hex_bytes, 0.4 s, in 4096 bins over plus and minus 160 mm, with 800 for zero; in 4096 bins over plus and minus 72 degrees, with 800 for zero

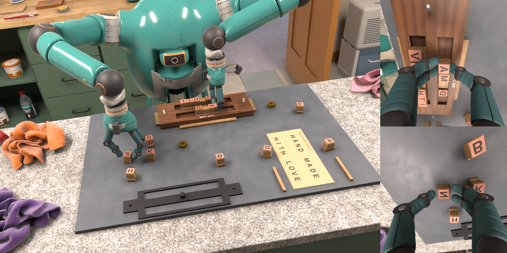R -246 697 833, 0 100 0, 100 0 -6, 30, tips 0 -24 145, 12 24 147, -12 23 147. L 34 689 1042, 1 100 1, 13 0 -99, 17, tips 0 18 145, 12 -16 146, -12 -16 146. Base. Camera 1605, -5 60 80, 100 9 0

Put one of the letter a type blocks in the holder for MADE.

800800811800800800CEB80082A8018007B28018007C6801800800800800800800FAA80083A8178007D48128007D380E800800800
